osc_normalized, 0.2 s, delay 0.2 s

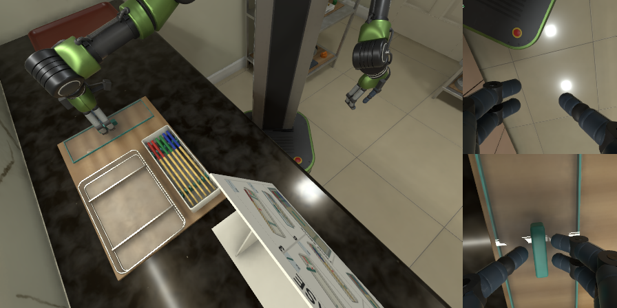R 367 -592 245, 5 4 -100, 76 64 7, 24, tips 0 -21 145, 12 20 147, -12 20 146. L 173 264 109, 0 1 -100, -34 94 1, 40, tips 0 29 146, 12 -28 147, -12 -28 147. Base. Camera 780 -157 773, -50 -7 -86, -3 100 -6

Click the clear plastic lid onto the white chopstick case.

[0.000, 0.000, 0.000, 0.000, 0.000, 0.000, 0.76, 0.000, 0.006, 0.000, 0.000, -0.006, 0.000, 0.000, 0.000, 0.000, 0.000, 0.000, 0.000, 0.000, 0.000, 0.000, 0.37, 0.000, 0.000, 0.000, 0.000, 0.000, 0.000, 0.000, 0.000, 0.000, 0.000, 0.000, 0.000]
